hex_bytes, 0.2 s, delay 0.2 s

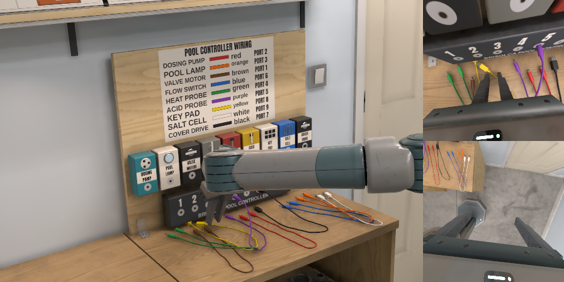R 765 223 1730, 0 100 0, 85 0 53, 128. L -34 752 1643, -22 91 36, 85 0 52, 23. Base. Camera 783, -2 29 96, 100 5 0

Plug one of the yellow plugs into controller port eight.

8008008008008008000008D27B67B3800800800E2A800800800
